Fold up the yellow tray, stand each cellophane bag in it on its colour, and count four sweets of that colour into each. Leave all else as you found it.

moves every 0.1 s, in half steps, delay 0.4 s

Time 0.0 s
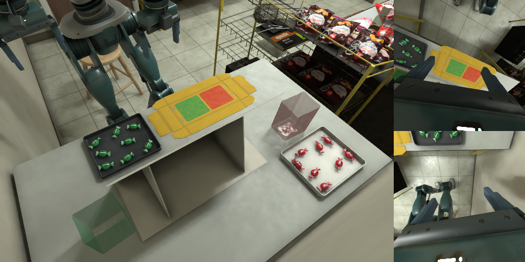C554 R397608387500600500429500430110e340506402 L475619413500600499572501570110e517569475

hold
B501502499
B503507495
B505514490
B508521486
B511526482
B513531479
B514534477
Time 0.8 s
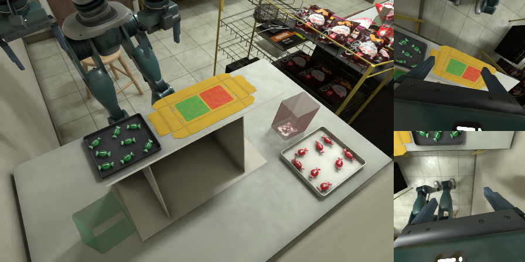C554 R398608388500600501428500431110e341506404 L476619413500600500572500569110e519569475

B515535476
B515534476
B514533477
B512530480
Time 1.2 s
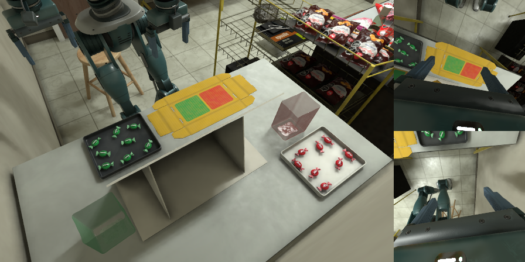C554 R404608393500600500424500435110e349506413 L484619414500600500576500565110e531569473

B510525483
B508519487
B505512491
B502505496
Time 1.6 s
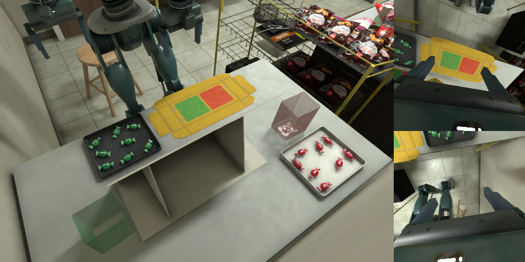C554 R412608399500600500420500440110e358506422 L493619414500600500580501559110e543569470

hold
hold
hold
hold
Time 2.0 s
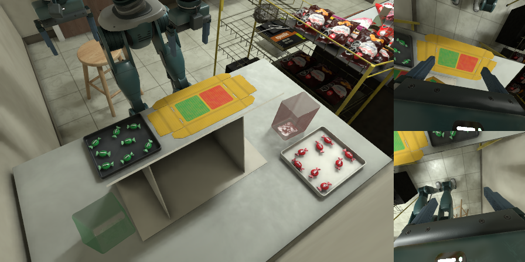C554 R415608401500600500418500443110e362506426 L497619414499600500582501557110e548569469

hold
R498500499
R498500496499500497500
R495500492499502494500
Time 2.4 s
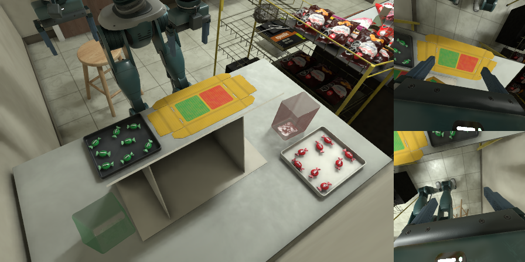C554 R415608401500600500418500443110e361506425 L496619414500600500582501557110e548569469

R491500487500502493500e467522503
R489502484500502488500e456534503
R488506481501502487500e448542503
R488510481501502484500e446550503
R491516480502500482500e442562501
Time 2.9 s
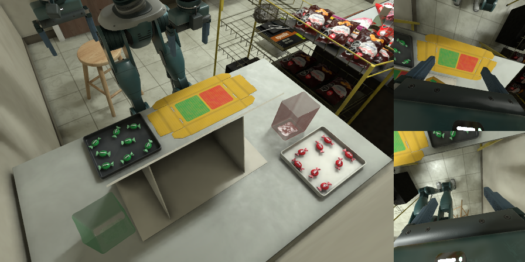C554 R414608400502600500418502443110e358508426 L496619414500600500582501557110e548569469

R495522482503496481500e442574499
R500530486504492479500e445584493
R508536491504490479500e453590489
R519542496506486480500e462602478
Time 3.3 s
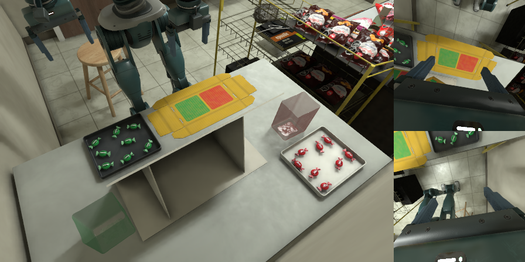C554 R412609396513599501418511444110e346519427 L496619414500600500582501557110e548569469

R535548501506478480500e475610468
R548552507505472482500e491612459
R561554513504466483500e505606451
R569552518501460484500e523598441
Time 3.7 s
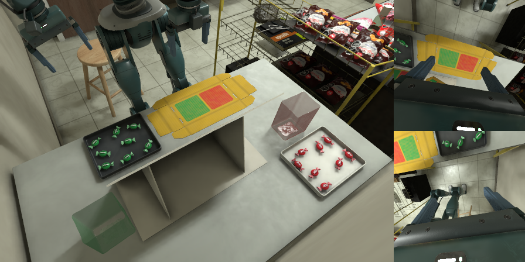C554 R413616394528596505424525440110e336538424 L496619414500600499582501557110e548569469

R578550523499456487500e540590438
R582546528496452491500e556578431
R582542528492448495500e568560430
R575536527487444499500e580542430
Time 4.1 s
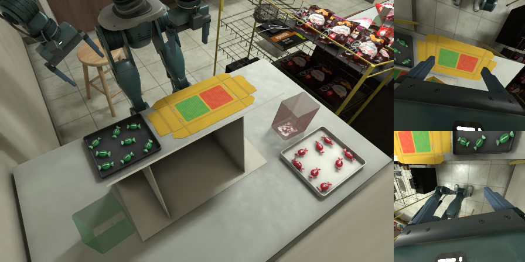C554 R424626395538591516443537426110e337560414 L496619414500600500582501557110e548569469

R569532525485444502500e585526433
R561528520481444504500e591512439
R551524513477446507500e589492445
R541520507475448510500e587482453
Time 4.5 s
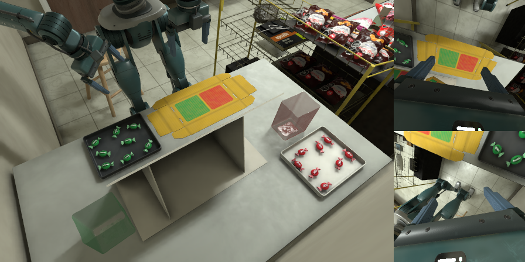C554 R440636401536590526476536410110e351574400 L496619414500600500582500557110e548569469

R533516497474452512500e584476461
R525514490475458513500e574468469
R517510485475462513500e569468477
R512506481476468511500e557470484
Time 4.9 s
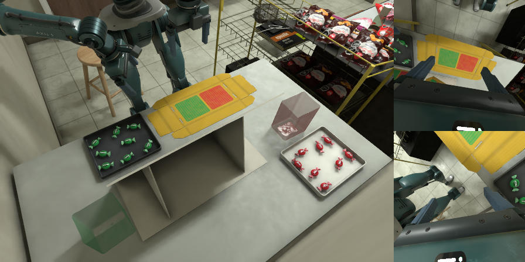C554 R452642405522594524513522403110e369574388 L496619414500600500582500557110e548569469

R509504482479474510500e548470488
R506500483485480509500e539470494
R504500486489484507500e531480496
R502500489492490505500e518486497
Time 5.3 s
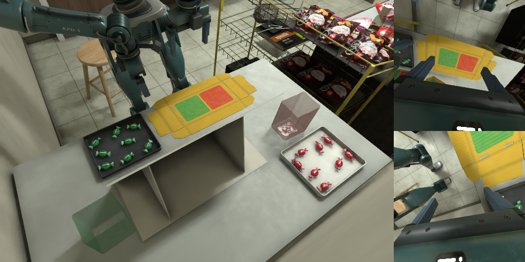C554 R457644402507599511541507409110e384567383 L496619414500600500582500557110e548569469

Re506494499
hold
hold
hold
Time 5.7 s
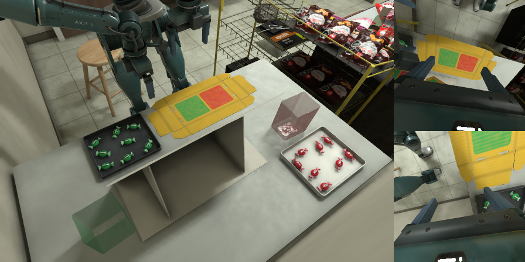C554 R458645399500600501553501415110e390563382 L496619414500600500582501557110e548569469

L507506497500476500493
L513514494500448500500
L521522490500422500500
L525526487500404500497
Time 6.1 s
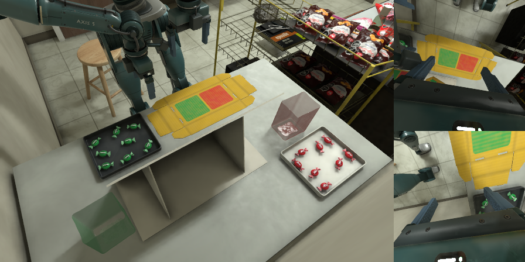C554 R458645398500600500554500416110e390563382 L496619414500600500582501557110e548569469

L527528487500396500500
L527528487500394500500
L527528487500394500500
L526528488500392500500
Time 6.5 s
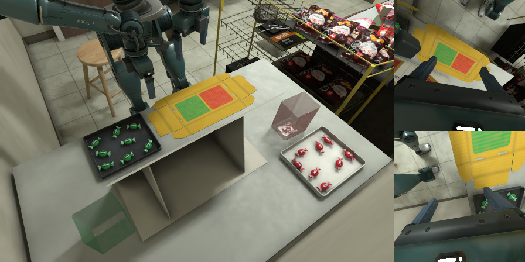C554 R458645399500600500553500415110e390563382 L499622413500600500552500585100e549571470

L526528488500392500500
L527528487500394500500
L527528487500394500500
L527528487499394497500
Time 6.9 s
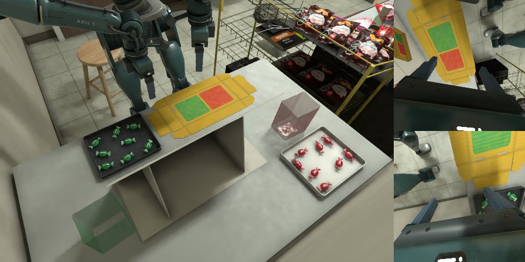C554 R458645399500600500553500415110e390563382 L505628410499600500478500598100e550575471

L527528487499394497500
L526528486500394500500
L525528487500394500500
R504502500500500500493 L526528488500394500500
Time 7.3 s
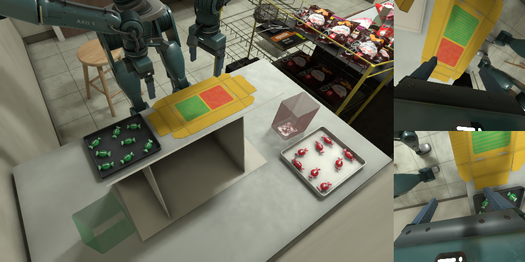C554 R458645399500600500553500415110e390563382 L511634407499600500416499555100e550579472

R528510504 L527528487498394499500
R558520509500500500494 L527528487500394500500
R591532513 L527528487500394500500
R609540515 L527528487500392500500e490526501
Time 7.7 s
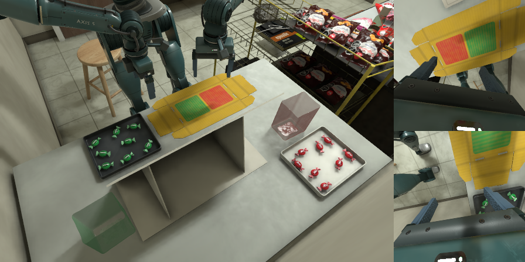C554 R459645399500600500553500415110e391563382 L517640404500600500402500481100e549584472

R602536515 L527528487501394498500e488526500
R580526513498502499500 L526528488501394498500
R542514508 L525526487498394499500
R515504502 L525526487498398499500
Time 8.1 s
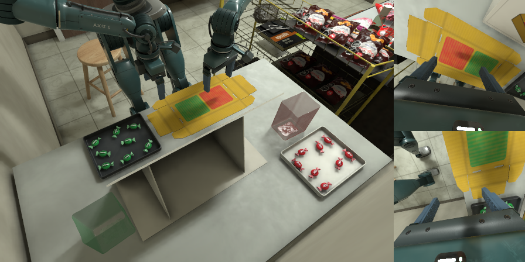C554 R472650400500600500553501416101e409568382 L522646402500600500442500418100e547588473

L521524490500412500500
L517518492500432500500
L510508495500462500500
hold
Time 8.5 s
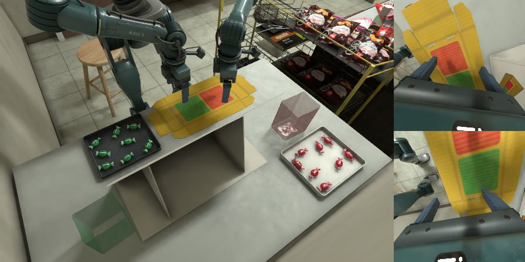C554 R486655403500600500553500415101e419571384 L528652399500600500515500401100e545592472

hold
hold
R503526499498500499500e508506503 L503526499502500501500
R506552499497500498500 L506554499503500502500
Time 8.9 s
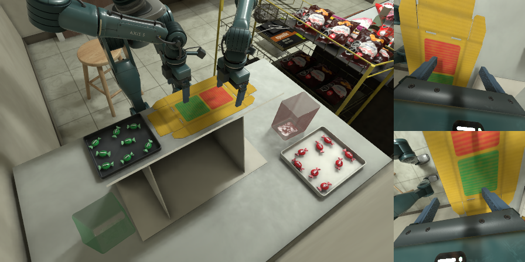C554 R486654403500600500553500415101e419571384 L531655398500600500553500415100e543594472

R507564500495500497500 L507568497505502503500
R507558500495500497500 L508560498505502503500
R503536499 L504538500
hold
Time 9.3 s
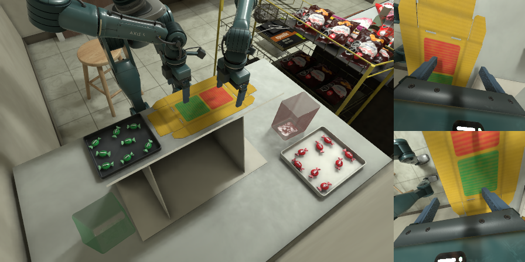C554 R486658402501600499553499415101e421573384 L531658398499600501553501415100e541595471

R500516500
hold
R500516500505498503497 L502522501505500503497
R502518497 L501524503503500502500
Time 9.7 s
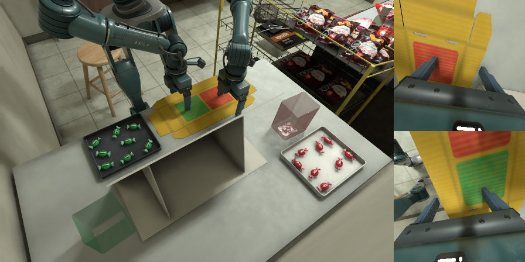C554 R487666402503600495552494415100e422577385 L532665397499600502553502415099e538597469

R502522497 L498528506502500501497
R502522497505500503497
L500528504502500501497
R498522499507498504497
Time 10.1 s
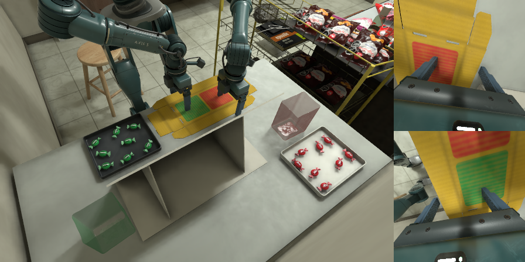C554 R488666402504600494552493415100e422577385 L532665397499600501553502415096e538597469

L500528504502500501497
R497520501508498505497 L500526504500500500500
L500524504
L498522506498500499500
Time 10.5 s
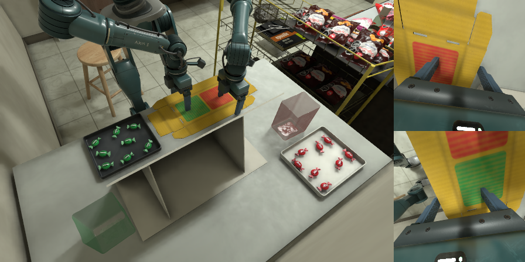C554 R488666402505600493552491415095e422577385 L532666397499600501553501415092e539597470

R497518501 L498520506495500497500
R497518501510498506500 L498520506495500497500
R497516501512498508500 L498518506495500497500
R499514502514498509500 L498518506493500496500
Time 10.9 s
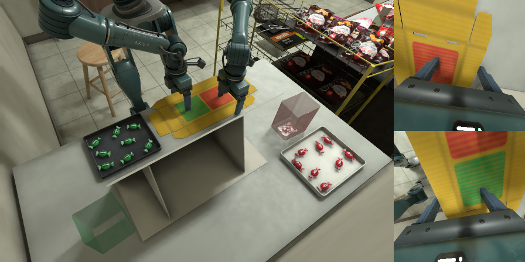C554 R488666401505600493552492415094e422577385 L532666397499600501553501415091e539597470

R499512502517498511500 L498516506490500494500
R500510500520498513500 L498514506489500491497
R498508499522498514497 L498512506486500489500
R499506497525498516500 L497510508483500489500
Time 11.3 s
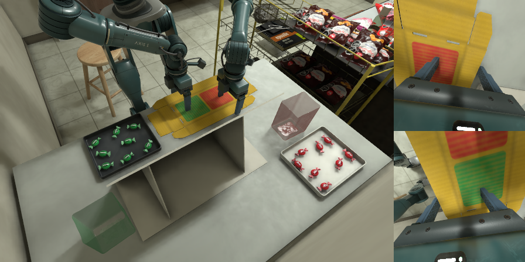C554 R488666401503600495552494415094e422577385 L532665397501600498553498415091e541598472

R500504496529498518497 L497510508479500489497
R502504494529498518497 L498508511478500486500
R502504494527498517497 L499508509480500487497
R500508496520498513497 L497512508488500492500
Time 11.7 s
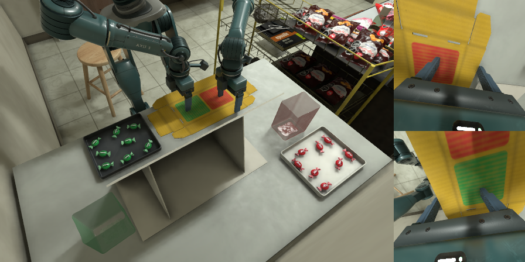C554 R488664401497600505552506415093e424578386 L532664398507599489552487416087e545599476

R498512499510500506497 L500516504495500497497
R497516501505500503497
L502516501499500497497
R497516501505500503497
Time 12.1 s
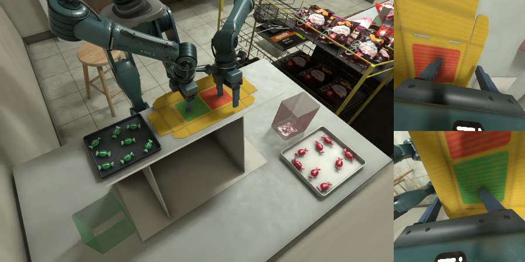C554 R489662400487597521551525417087e428580388 L531662399514596476551472419080e549600482

L504514498498500499497
R497518501503500502497
R497518501503498502497
hold
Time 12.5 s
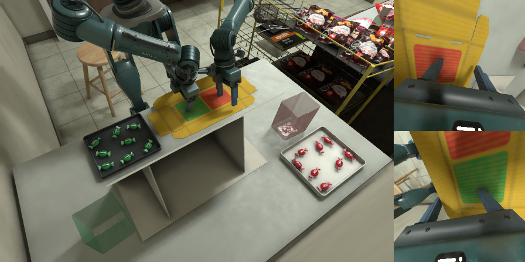C554 R489661400486596522550526418085e428580388 L531662399515596475550471419074e549600482

R497518501503500502497
hold
R497518501503500502497 L505514496497500498497
L505514496497500498497
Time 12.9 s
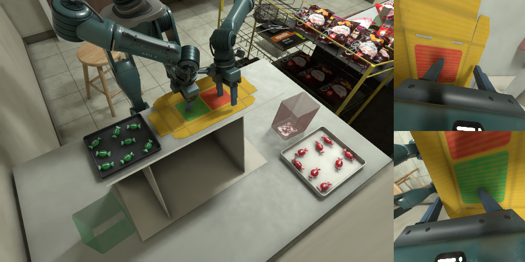C554 R489661400486596523550527418083e428580388 L530662399514596476551472418071e549600482

R497518501503500502497
hold
hold
hold
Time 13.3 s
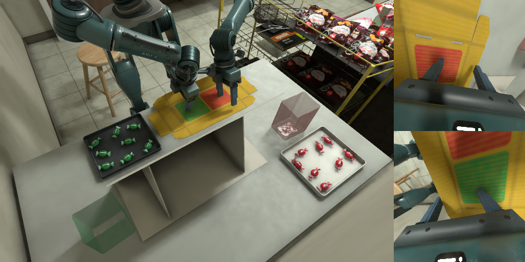C554 R489662400486596523551527418080e428581388 L530662399514596475550472418068e549600482

R498516499502500501497
hold
R498516499503500502497
Re508502503
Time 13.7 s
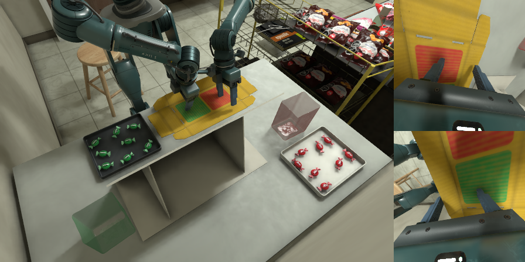C554 R489662400486596523551527418079e428581388 L530662399514596476550472418068e549600482

R498518499501500503497
hold
R498518499502500501497
hold
